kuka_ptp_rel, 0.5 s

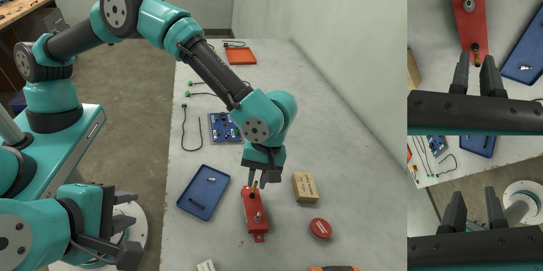R joints 24 11 137 -125 -34 -69, 476 -281 211, 34 63 -70, 2 -75 -66, 30. L joints -26 67 60 -4 58 -71, 735 -110 89, -4 -26 -97, -99 17 0, 19. Camera 623 -452 565, -6 71 -70, 100 10 2

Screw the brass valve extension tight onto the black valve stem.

L: PTP_REL {A1 -1.64, A2 -4.27, A3 12.47, A4 -10.11, A5 -14.85, A6 46.86}
